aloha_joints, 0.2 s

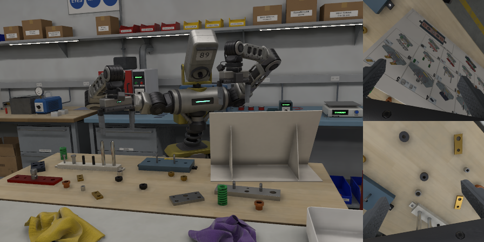R joints 141 80 -116 97 -79 113 -3, 358 -454 221, 0 0 -100, 34 -94 0, 110. L joints 131 13 -99 80 -51 98 -113, 403 15 298, 0 0 -100, 0 100 0, 110. Torso joints 391. Base. Camera 1531 -605 467, -93 32 -19, 33 94 -4
[2.279, 0.221, -1.726, 1.389, -0.895, 1.708, -1.980, 1.00, 2.463, 1.399, -2.030, 1.688, -1.373, 1.972, -0.047, 1.00, 0.391, 0.000, 0.000, 0.000]

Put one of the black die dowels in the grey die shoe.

[2.279, 0.221, -1.726, 1.389, -0.895, 1.708, -1.980, 1.00, 2.464, 1.400, -2.029, 1.688, -1.374, 1.975, -0.048, 1.00, 0.391, 0.007, 0.000, -0.103]
